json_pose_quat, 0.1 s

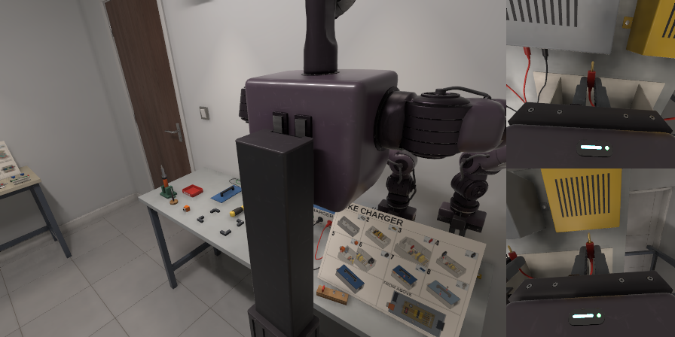R 439 -255 954, 8 1 -100, 6 -100 0, 12. L 404 -84 917, 6 1 -100, 6 -100 -1, 12. Base. Camera -483 -362 1586, 61 68 -41, 72 -69 -9
{"right": {"position": [0.439, -0.255, 0.954], "rotation": [0.003, -0.999, -0.031, -0.043], "gripper": 0.012}, "left": {"position": [0.404, -0.084, 0.917], "rotation": [0.004, -0.999, -0.030, -0.028], "gripper": 0.012}, "base": [0.000, 0.000, 0.000]}

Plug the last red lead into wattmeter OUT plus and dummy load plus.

{"right": {"position": [0.426, -0.268, 0.917], "rotation": [0.000, -0.999, -0.031, -0.033], "gripper": 0.000}, "left": {"position": [0.402, -0.085, 0.881], "rotation": [0.002, -0.999, -0.030, -0.029], "gripper": 0.000}}
